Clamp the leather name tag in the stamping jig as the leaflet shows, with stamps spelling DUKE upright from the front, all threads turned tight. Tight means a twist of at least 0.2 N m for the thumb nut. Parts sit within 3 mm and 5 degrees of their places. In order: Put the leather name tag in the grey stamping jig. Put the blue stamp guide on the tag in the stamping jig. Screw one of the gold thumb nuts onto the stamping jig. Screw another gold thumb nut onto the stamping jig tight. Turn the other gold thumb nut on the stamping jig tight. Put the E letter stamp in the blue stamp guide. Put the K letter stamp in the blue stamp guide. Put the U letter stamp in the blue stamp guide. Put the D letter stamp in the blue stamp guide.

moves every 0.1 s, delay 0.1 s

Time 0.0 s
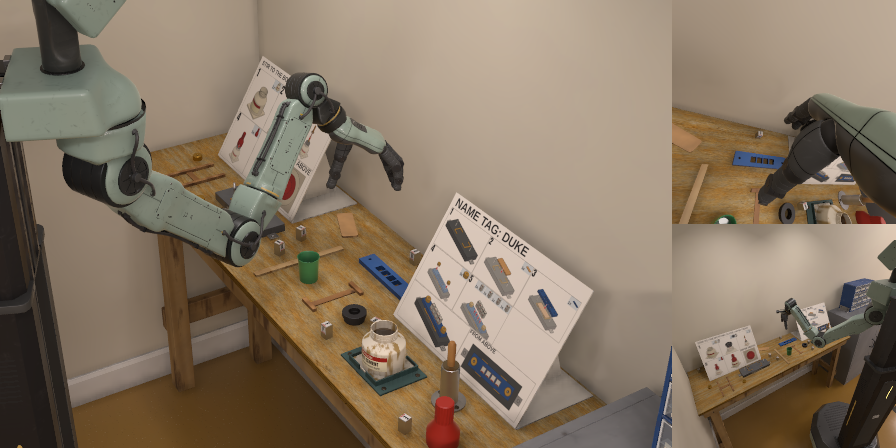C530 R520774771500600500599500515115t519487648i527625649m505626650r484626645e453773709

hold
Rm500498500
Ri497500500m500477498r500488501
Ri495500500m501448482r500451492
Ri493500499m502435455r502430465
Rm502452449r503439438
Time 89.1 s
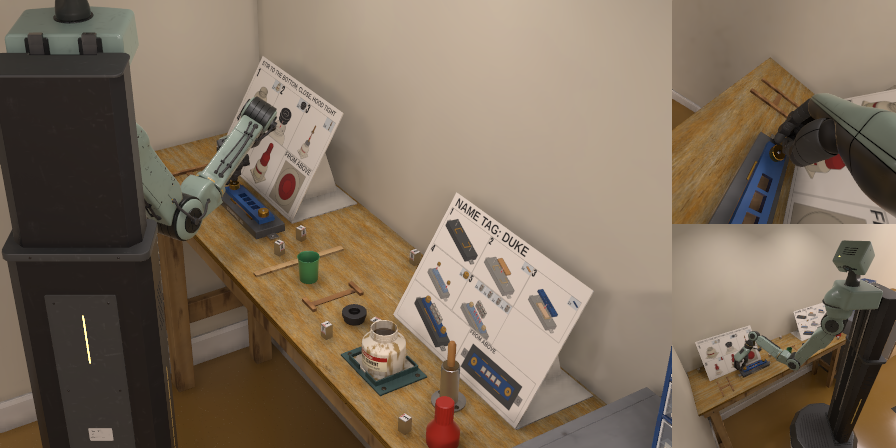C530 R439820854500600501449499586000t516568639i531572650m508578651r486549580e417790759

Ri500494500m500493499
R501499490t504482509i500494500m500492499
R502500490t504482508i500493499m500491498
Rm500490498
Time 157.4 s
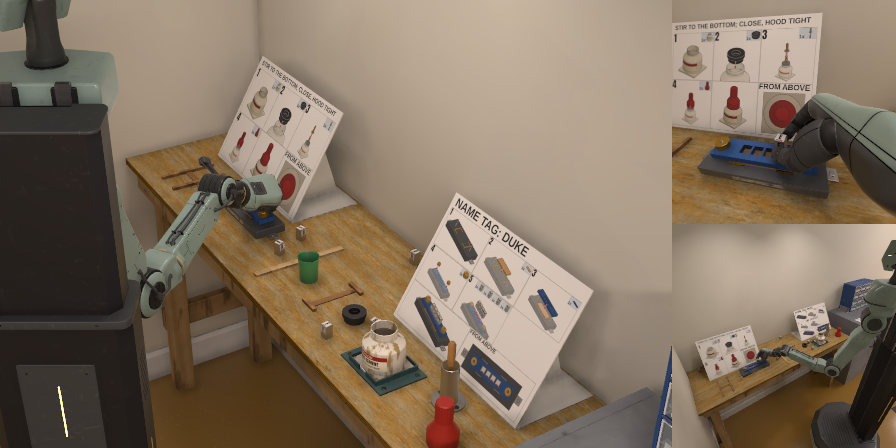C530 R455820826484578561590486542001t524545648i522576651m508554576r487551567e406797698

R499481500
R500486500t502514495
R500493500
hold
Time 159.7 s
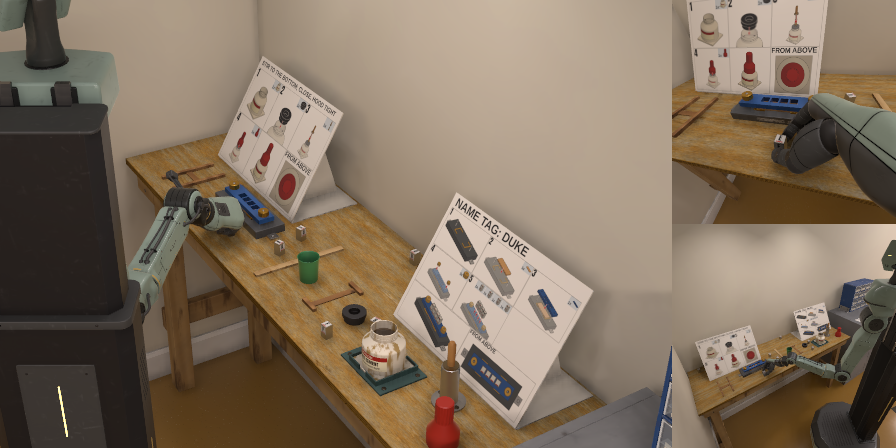C530 R431830813472579554589501545002t523544648i521575650m508554575r487551567e397802684

hold
Rt502511497i501489497
Rt500504499i500496499
Rt500499500i500501500
hold
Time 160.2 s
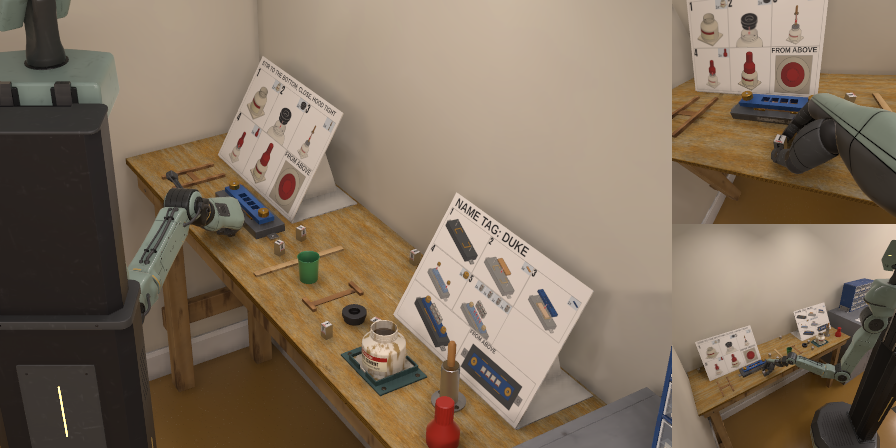C530 R431830813472579554589501545003t524543648i521575650m508554575r487551567e397802684

Ri500501500
R500500500t500500499i500501500
Rt500498500i500504500
Rt499491500i499508500m500498503r500499503
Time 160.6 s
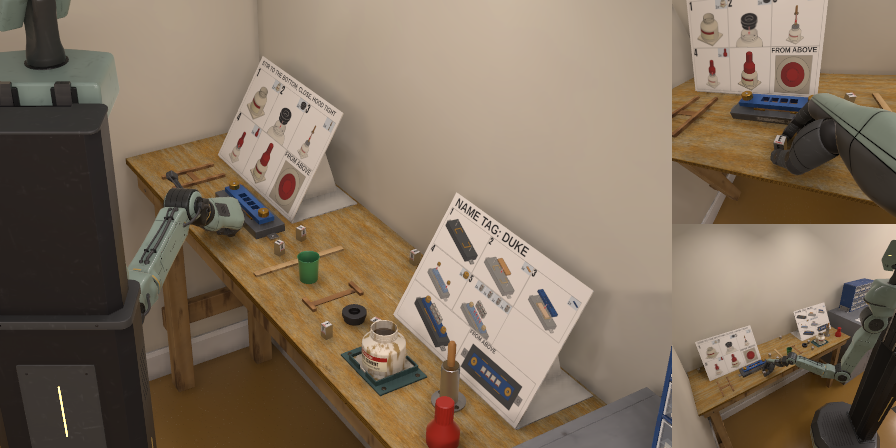C530 R431830813472579554589501545005t524541648i521577650m508554575r487551567e397802684

Rt497489500i498509499m500499505r500497507
Rt497492500i498508499m500501508r500497508
Rm500500507r500498508
Rt498499500i499503500m500501505r500500506
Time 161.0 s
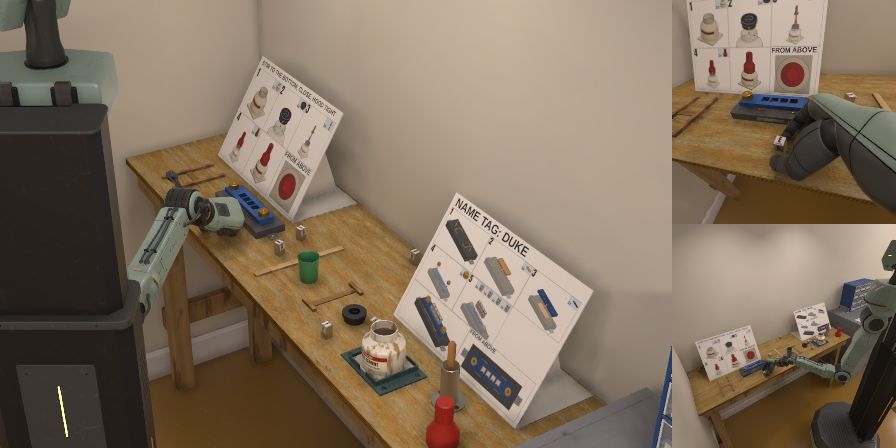C530 R431830813472579554589501545019t521531648i520585649m508553580r487549573e397802684

hold
Ri499500501m500500503
Ri499499501
Ri500498501m500500502
Rm500500502
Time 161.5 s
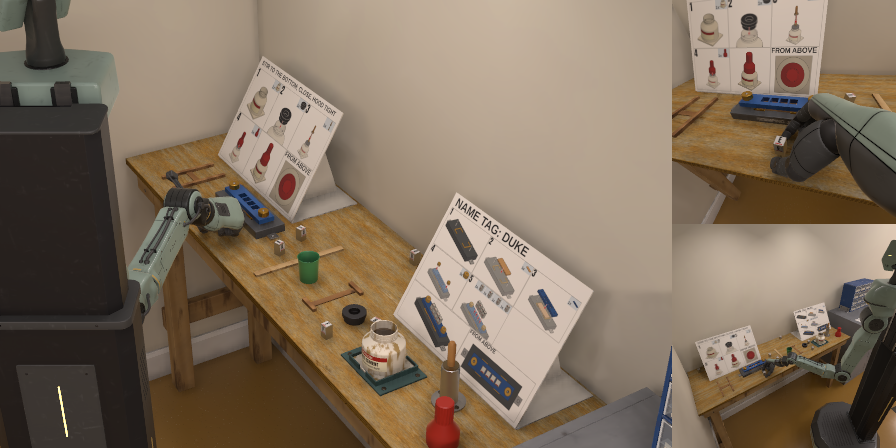C530 R431830813472579554590501545020t520530648i519586650m508553587r487548579e397802684

Ri500498500
Ri500498500
Ri500497500m500499501
hold
Ri500497499
hold
Ri500498499
hold
R500500501498500499500
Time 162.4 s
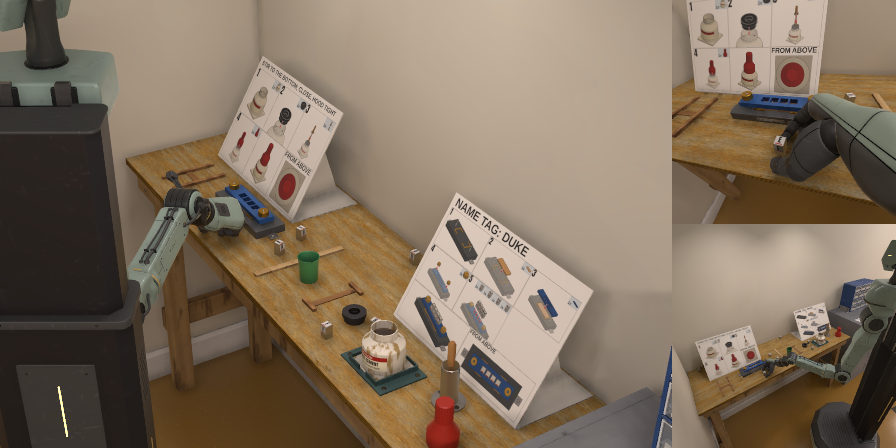C530 R431830813472579554590501545018t520531648i520582650m508552589r487549579e397802684

R500499501496500498500t500505499i500495499m500500499r500500499
R500498502493499496500i501495499m500500496r500500496
R500496503490499495500t500505499
R499495504487499494500t500505499i500496499m500500496r500500496
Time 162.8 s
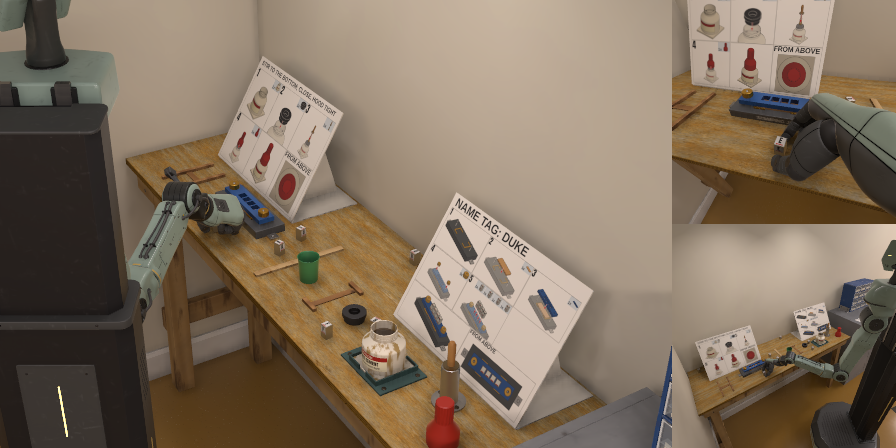C530 R431829813476586545589501545011t520535647i521578649m508552586r487549576e398801689

R499495505486499492500t500496501i499504501m500500503r500500504
R499495505485499492500m500500503
R500495504485499492500
R499495504485498492500m499500502r500500501
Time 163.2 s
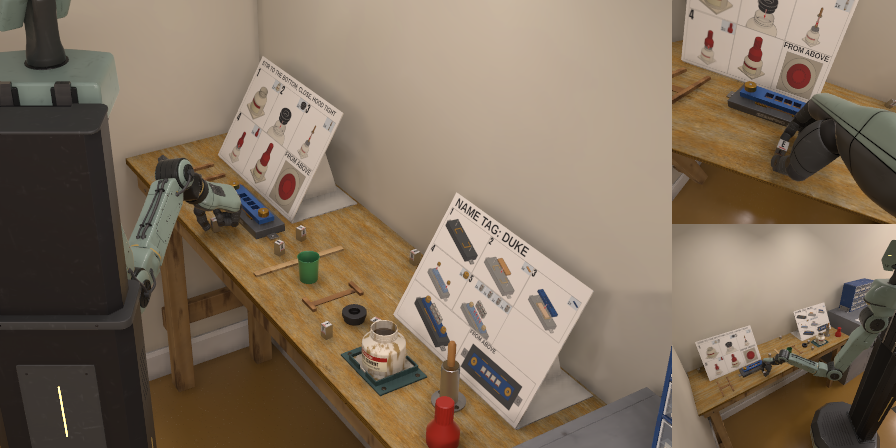C530 R431828814485595528589500546015t520532648i520581649m508552588r487548579e398798698

R499495504485498492500
R499495504486499493500
R499496504488499494500
R499497503492499496500
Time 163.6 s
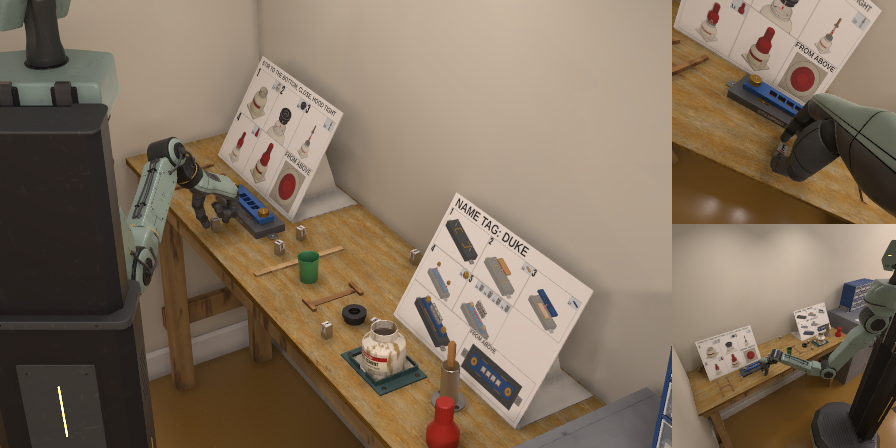C530 R431826815496600507588500548017t520531648i520581650m508552589r487548580e398793710

R500499501495500498500
hold
hold
hold
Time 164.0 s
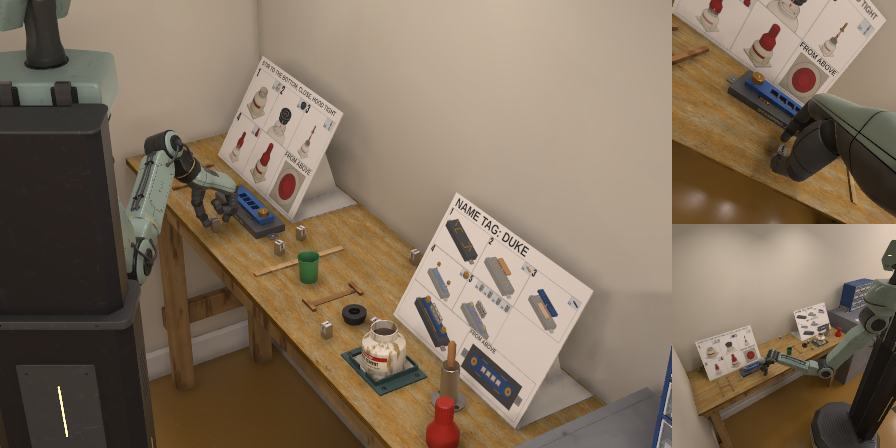C530 R431826815499600500588501548017t520531648i520581650m508552589r487548580e397791714

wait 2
R499499499500501499500
R498499499500503499500t500501500
R498500499t500504500i500497500
hold
Rt500504500i500497500
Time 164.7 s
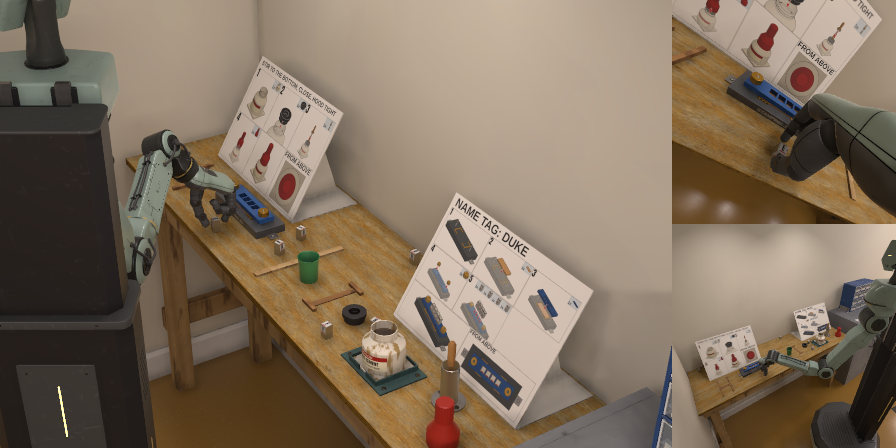C530 R431825815500600500589500546015t520532648i520581650m508552589r487548580e397791714

Rt499503500i500496500
Rt499503500
Rt500503500i501496500
Rt500503500i500496500
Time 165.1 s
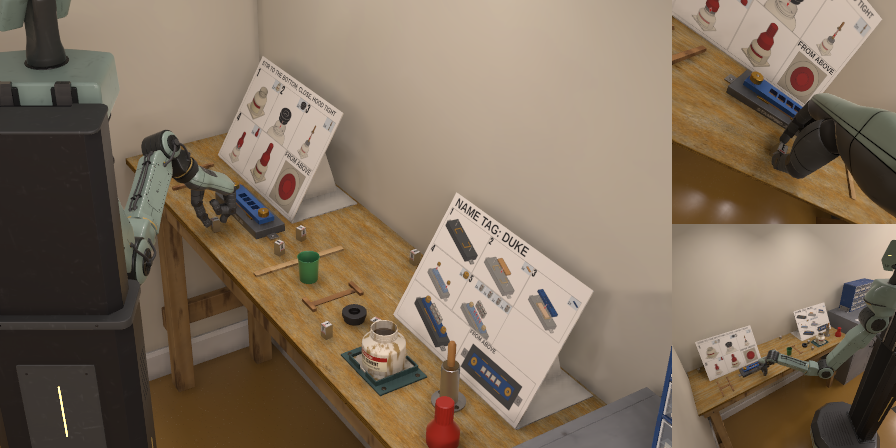C530 R431826815500600500589500546009t519537648i521577650m507552589r487548580e397791714

Rt500503500i500496500
Rt500503500i500496500
Rt500499500i500499500
Rt501505498i501495498m500500499r500500499
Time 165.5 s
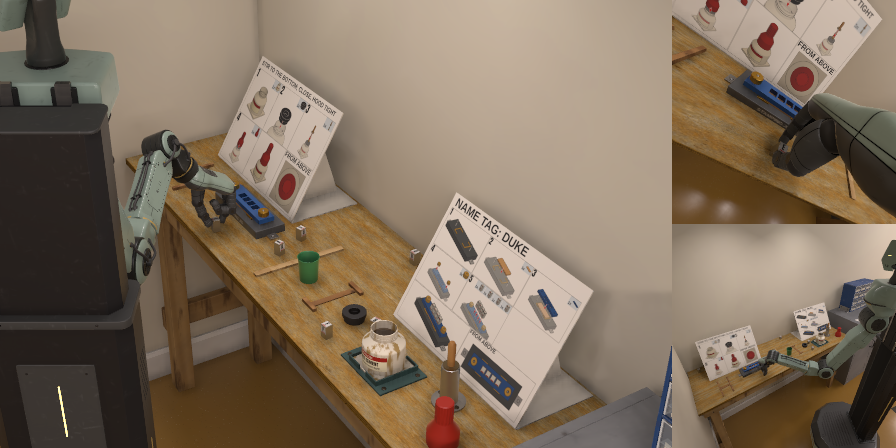C530 R431826815500600500589500546005t519539649i521574650m507552589r487548580e397791714

Rt502511497i502490497m501500496r500500496
Rt502516495i502487495
Rm500500496r500500496
Rt501514496i502487496m500500496r500500497
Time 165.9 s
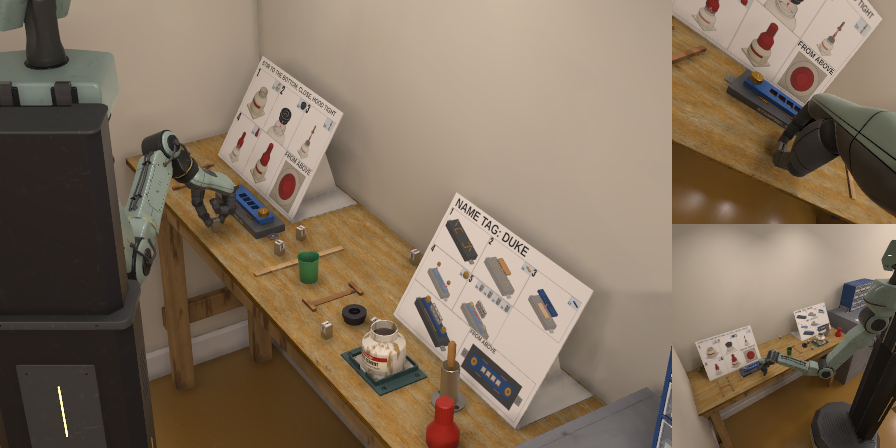C530 R431826815500600500589500546003t520540648i522572650m508552586r487548577e397791714

Rm500500496r500500497
Rm500500496r500500497
Rt502513496m500500496r500501497
R500499500
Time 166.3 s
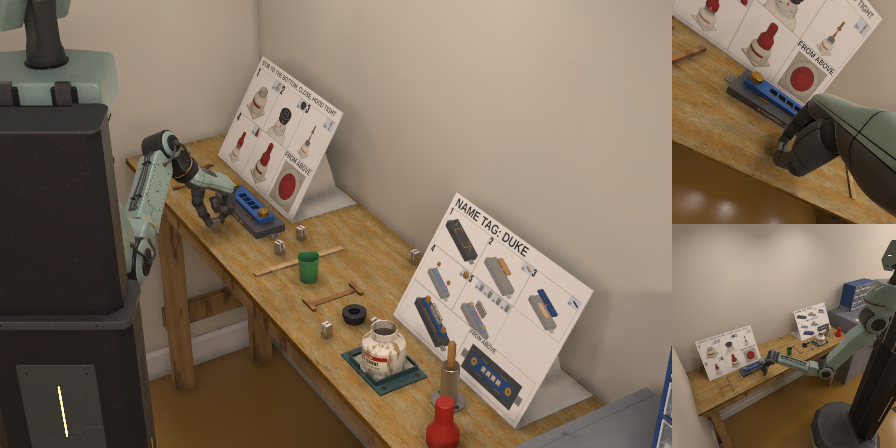C530 R431826815500600500589500546003t519541648i522572650m508552581r487549572e397791714

R500494500m500500496r500501497
R500488500
R503478502
R508468505499499500500m500502499r500501498
